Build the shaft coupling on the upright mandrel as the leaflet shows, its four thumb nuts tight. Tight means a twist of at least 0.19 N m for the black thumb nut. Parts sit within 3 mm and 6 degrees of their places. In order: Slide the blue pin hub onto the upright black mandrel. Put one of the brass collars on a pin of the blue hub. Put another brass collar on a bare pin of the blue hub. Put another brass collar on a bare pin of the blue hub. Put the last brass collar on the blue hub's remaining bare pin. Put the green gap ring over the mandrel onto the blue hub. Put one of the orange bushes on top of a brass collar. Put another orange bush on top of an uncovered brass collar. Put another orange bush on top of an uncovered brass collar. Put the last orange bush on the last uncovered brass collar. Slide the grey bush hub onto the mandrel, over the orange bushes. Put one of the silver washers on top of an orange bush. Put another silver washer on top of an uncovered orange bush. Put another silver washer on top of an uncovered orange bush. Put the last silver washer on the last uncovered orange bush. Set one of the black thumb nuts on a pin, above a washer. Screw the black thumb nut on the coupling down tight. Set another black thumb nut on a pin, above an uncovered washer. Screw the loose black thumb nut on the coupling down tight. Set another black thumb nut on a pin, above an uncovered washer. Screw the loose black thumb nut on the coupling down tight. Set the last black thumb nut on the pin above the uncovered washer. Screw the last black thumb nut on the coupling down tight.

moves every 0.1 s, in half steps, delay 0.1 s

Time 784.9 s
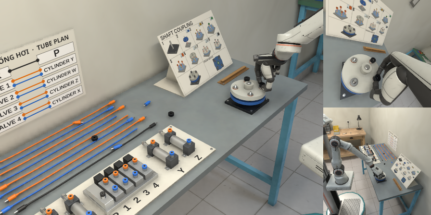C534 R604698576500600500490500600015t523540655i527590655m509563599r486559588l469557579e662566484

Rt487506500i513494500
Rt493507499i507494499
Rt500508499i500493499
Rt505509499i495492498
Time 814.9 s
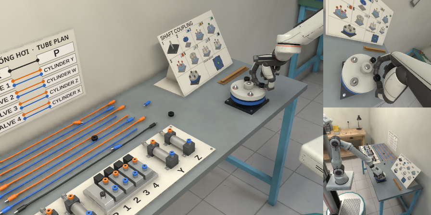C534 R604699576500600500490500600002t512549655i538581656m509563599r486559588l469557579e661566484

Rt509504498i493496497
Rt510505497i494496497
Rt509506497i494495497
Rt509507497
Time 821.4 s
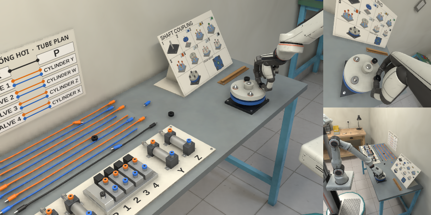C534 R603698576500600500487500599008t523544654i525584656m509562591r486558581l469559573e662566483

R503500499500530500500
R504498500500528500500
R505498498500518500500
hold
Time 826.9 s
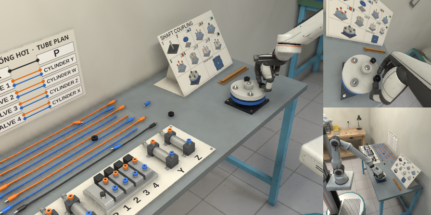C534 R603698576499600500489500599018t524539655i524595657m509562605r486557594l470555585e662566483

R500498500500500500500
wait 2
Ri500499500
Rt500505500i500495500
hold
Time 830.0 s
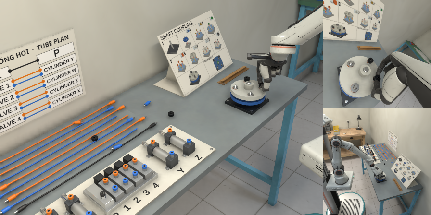C534 R603698576499600500508500600008t522544654i527584656m509564589r486560580l469560572e660567485

R503498499500520500500
R503498497500526500500
R505498498500528500500
R505498498498522499500
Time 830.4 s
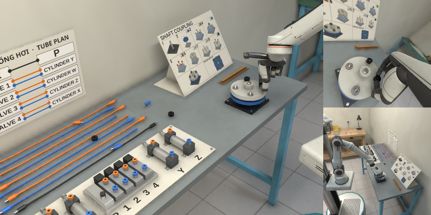C534 R603698576499600501520500598008t521544654i525584656m509564589r485561579l469560572e658567486

Rt507520491i503483491
hold
hold
R503498499500500500500
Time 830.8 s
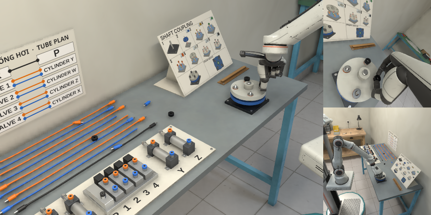C534 R603698576499600500528500596008t521544654i525584656m509564589r485561579l469560572e656567488

hold
hold
hold
R503498499500500500500
hold
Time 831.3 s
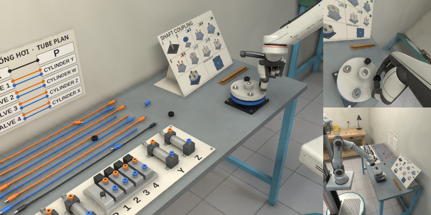C534 R603698576499600500527500596008t521544654i525584656m509564589r485561579l469560572e656567488

hold
Rt508520491i503483492
Rt508518492i503484493
Rt503509497i501493497r501500500l499500500
Rt499500500i500499500
Rt500499500i500501500
Rt500498500i500501500
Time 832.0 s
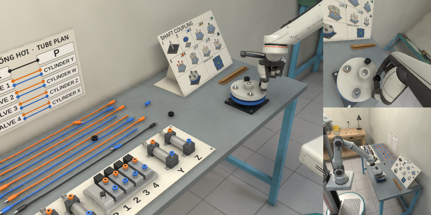C534 R603698576499600500527500596010t521543655i525585657m509564589r486561579l468560572e656567487

Rt501498499i500502499r499500500l501500500
Rt500496500i499503499
Rt502494500i499509499m500498507r499500504l501500502
Rt502497500i499509500m500497510r500498505l501498504
Rt502500500i499505500m500498511r500497510l502497508
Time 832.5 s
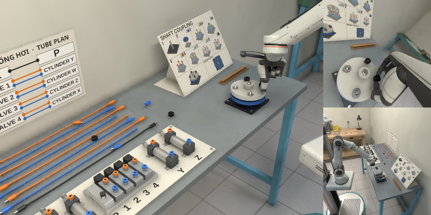C534 R604698576499600500528500596017t521538655i525590656m509563590r486560580l468560573e656567487

Rm499500509r500499506l501498505
Rt501502500m499501506r500500505l501498507
Rt501501500m500501504r500500503l501498504
Rr500500503l501499504
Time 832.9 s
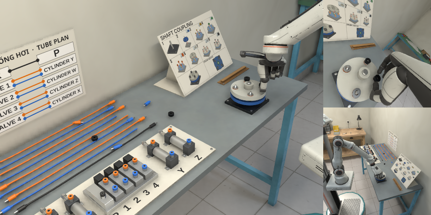C534 R603698576499600500528500596019t524539655i524595656m508562603r486558590l469556581e656567487

Rm500500502r500500503
Rt500498500i500501500r500499502
R503486499500502500500
R503466499r500499501
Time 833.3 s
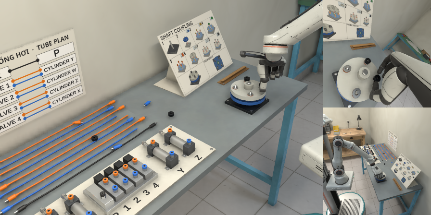C534 R604698576500600500528500596019t524538655i524595656m509562606r486558593l470556584e656567487

R488444498500496500500
R468432494500486500500
R440448488500480500500
R415480483500476500500
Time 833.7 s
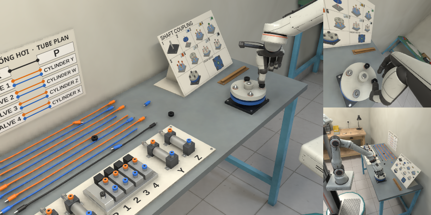C534 R596685575499600501520500598021t524537655i524596656m509562606r486557594l470556584e661566483

R404510483500474500500
R401524485499474502500
R402530483499472502500
R404530483499470502500
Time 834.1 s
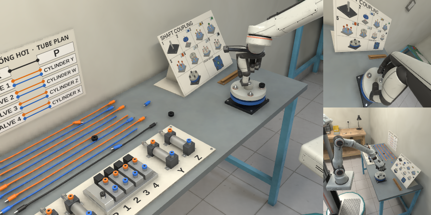C534 R574689571500600500500500600021t524537655i524596656m509562606r486557594l470556584e651568488

R402530483499470502500
R400530482499470504500
R402528483500470504500
R402528483501470503500
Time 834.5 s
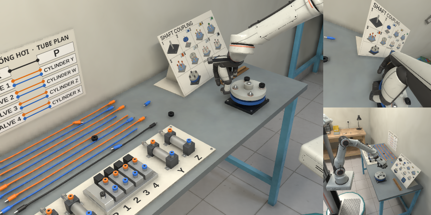C534 R555695568501600500480500598021t524537655i524596656m509562606r486557594l470556584e641572492

R402528483501470503500
R402530483500472504500
R404528483500474504500
R404528483499474504500
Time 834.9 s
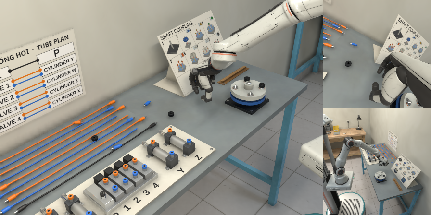C534 R531702564501600500457500590021t524537655i524596656m509562606r486557594l470556584e625580498

R406526484499476504500
R409526486501480503500
R428520486501486503500
R448514489
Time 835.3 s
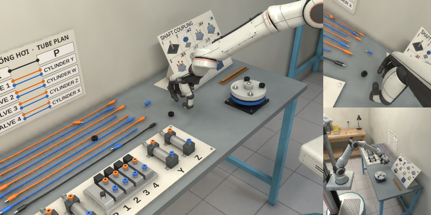C534 R511708561502600500444501583021t524537655i524596656m509562606r486557594l470556584e613589500

R474506497
R492502499500500504500
hold
hold
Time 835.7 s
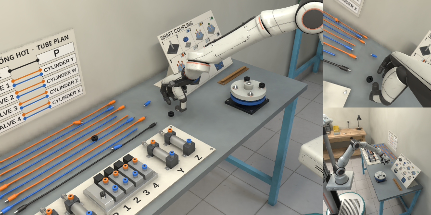C534 R507709561500600500444500583021t524537655i524596656m509562606r486557594l470556584e611591501

hold
R495510492
R486524486500498500500
R486534486
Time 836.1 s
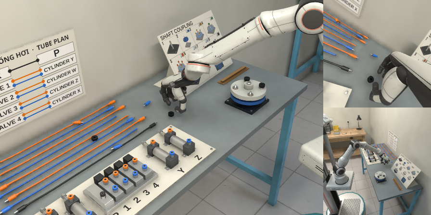C534 R505712559500600500443500582021t524537655i524596656m509562606r486557594l470556584e609592501

R494536493500498500500
R501530498
R503518499
R503506499
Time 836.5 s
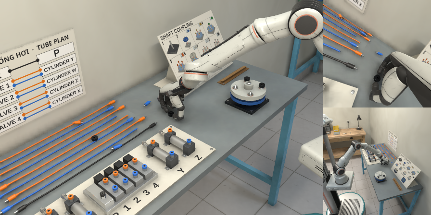C534 R504718558500600500442500582020t524537655i524596656m509562606r486557594l470556584e607595501

hold
Ri500501501
hold
Rt501504500i500499501
Rt500509500i500493501
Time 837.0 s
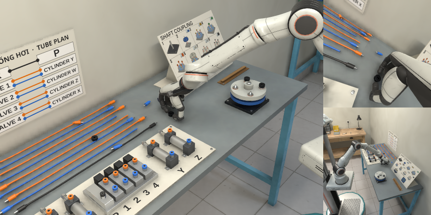C534 R504719558500600500442500582020t524538654i524596655m509562606r486557594l470556584e607596501

Rt500512500i501489501
Ri501489501
Rt500502500i500498500
Rt500496499i500499499m500500499r500500499
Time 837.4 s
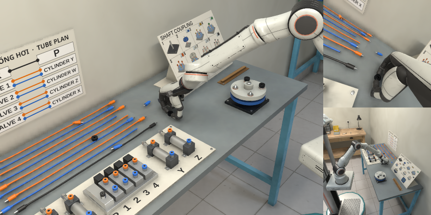C534 R504718558499600500442499582008t524546655i525589657m509562605r486557594l470556584e607595501

Rt501499497i501496497m500500496r500500496l500501497
Rt501502497i501494497m500499495l501501496
Rt501504498m500500495r500500496
Rt501507498i501494499m500500495r500500496l501501497
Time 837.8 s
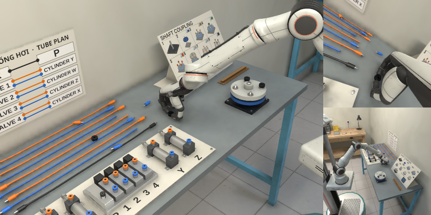C534 R504719558500600500442500582009t525544653i525587655m509561601r486557590l470556581e606596501

Rm500500496r500500496l501501497
Rm500500496r500501496l500501497
Rm500500496r500501496l500501497
R503498499m500500496r500501496l500501497
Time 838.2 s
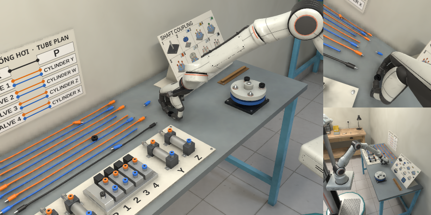C534 R504719558500600500442500582008t525544653i526586655m509561596r486557586l470558577e606596501

R503490499m500500496r500501496l500501497
R504480500t500507498i500494498m500501496l500501497
R512460502500502500500i501493498r499502498
R525446507500506500500
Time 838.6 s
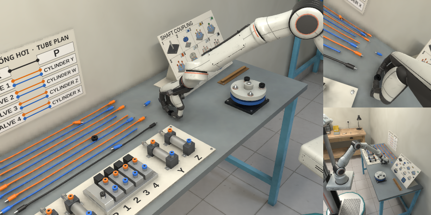C534 R505716558500600500443500582008t525545654i525586656m509562591r486558581l469559573e607595501

R554446516500512500500m500502499r499502498l500500499
R581454524500518500500
R597464527500520500500
R601474527501522498500
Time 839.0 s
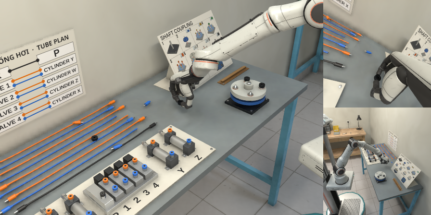C534 R518706562499600500451499587009t524545654i525586657m509564589r485560579l469559572e616586499

R601480527499522497500
R600480529499524497500
R604478530501524498500
R604478530501524498500
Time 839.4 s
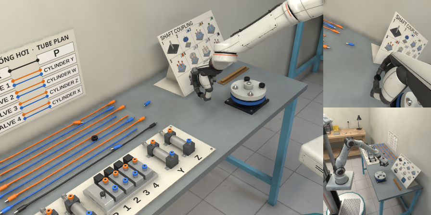C534 R542701569499600500469499595009t524545654i525586657m509564589r485560579l469559572e631576497

R604478530499522497500
R602478529499522497500
R600480529501520498500
R593480526501516498500
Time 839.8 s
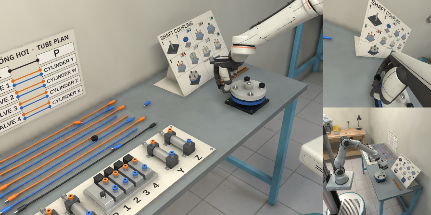C534 R564696575499600500485500599009t524545654i525586657m509564589r485560579l469559572e643571494

R571484520499510497500
R550490514500506496500
R525494507
R508498501
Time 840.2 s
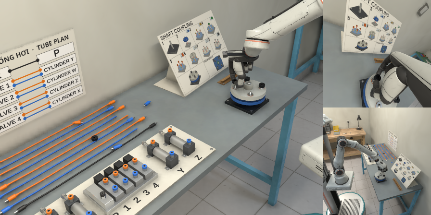C534 R576694579500600500490500600009t524545654i525586657m509564589r485560579l469559572e649569492

hold
hold
hold
hold
R503502499t501506499i501492496r500501500
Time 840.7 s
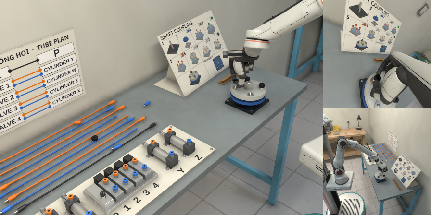C534 R576694579501600500490500600009t524545654i525586657m509564589r485560579l469559572e648570492

R503506499
R503510497
R503510499
R503510499
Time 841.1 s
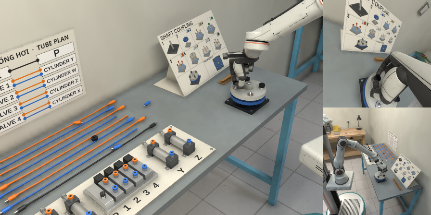C534 R576696578501600500490500600010t525544655i525586656m509564589r486561580l469559572e647570493

R503508499
R503508499
R503508499
R503508499
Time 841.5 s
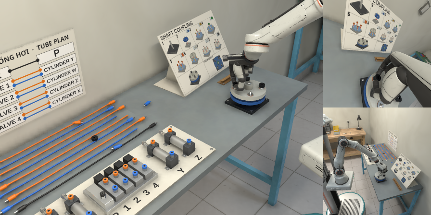C534 R576698578500600500490500600009t525544654i525585655m509564589r486561580l469559572e647570494

R503498499
R503496499
hold
hold
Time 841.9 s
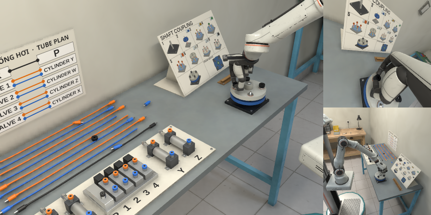C534 R576698578501600500490500600010t525544655i525585656m509564589r486561580l469559572e647570493

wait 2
Rt501504498i501496498m500500501r500500501l500500501
Rt500497500i500503500m500500503r500499502l500499502
Rt499495500i501505500m500499504r500499503l501499503
Rt494497500i505503500m500499504r500499504l501499503
Rt489500500i511500500m500500503
Rt486504500i513496500m500500503r500500503l500500502
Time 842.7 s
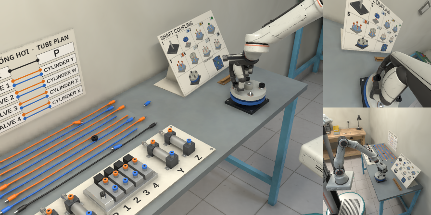C534 R576698578501600500490500600015t523540655i527590656m509563593r486560583l469558575e647570494

Rt489506500i510494500
Rt496507499i504493499m500500502l501500502
Rt502509499i498492498r500499501
Rt506510498i495491497m500500501r500499501
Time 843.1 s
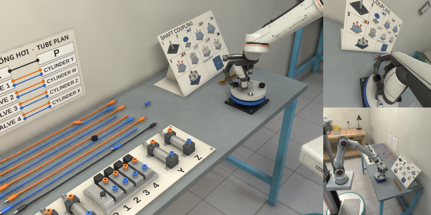C534 R576698578501600500490500600006t509546655i541584656m509563596r486560586l469558577e647570494

Rt506506499m500500501
Rt506505499i495495498r500500501l500500501
Rt507504498m500500501
Rt508504498i494496497r500500501
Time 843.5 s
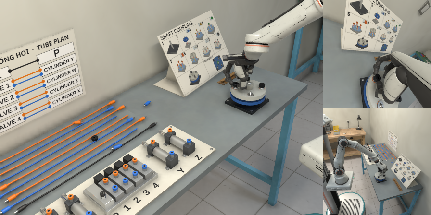C534 R576698578501600500490500600002t512549655i538581655m509564597r486559587l469558578e647570493

Rt509504498i494496497m500500501
Rt510505498i494496497
Rt510506497i494495497
Rt509506497i495494497
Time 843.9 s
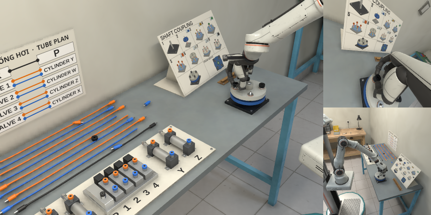C534 R576698578501600500490500600007t517546655i532584656m509564598r486559588l469558579e647570493

Rt508507497
Rt504499499i498500499
Rt501497500i499503500r500500501
Rt501496500i500504500
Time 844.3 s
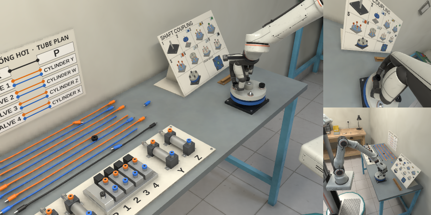C534 R576698578501600500490500600010t524544655i526586656m509564598r486559588l469558579e647570494

Rt497497500i503503500
Rt492500500i509500500
Rt487503500i513497500
Rt486506500i512494500
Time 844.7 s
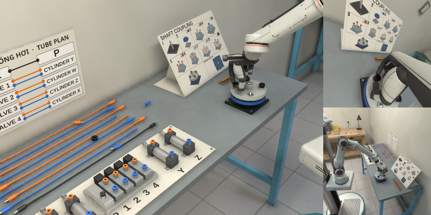C534 R576698578501600500490500600015t521540655i529590656m509564598r486559588l469558579e647570493

Rt492506499i506494499
Rt500508499i500493498
Rt505509498i495492497
Rt506509498i495492497
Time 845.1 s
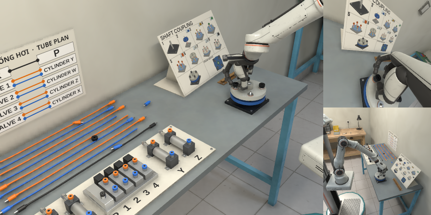C534 R576698578501600500490500600003t510548654i539581655m509564598r486559588l469558579e647570494

Rt506505499i496494498
Rt507504499i496495498
Rt508504498i495496497
Rt509504498i494496497
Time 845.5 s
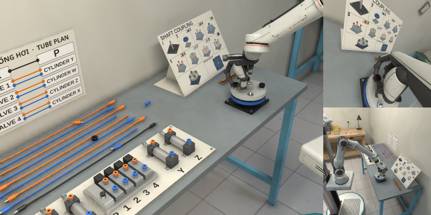C534 R576698578501600500490500600003t512548655i537581656m509564598r486559588l469558579e647570493

Rt510504497i494496497
Rt510505497i494495497
Rt509506497i495495497
Rt508507497i496494497
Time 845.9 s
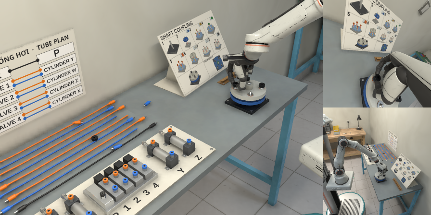C534 R576698578501600500490500600008t519545655i530584656m509564598r486559588l469558579e647570494

hold
Rt503498500i499502500
Rt502495500i500505500
Rt499496500i501504500
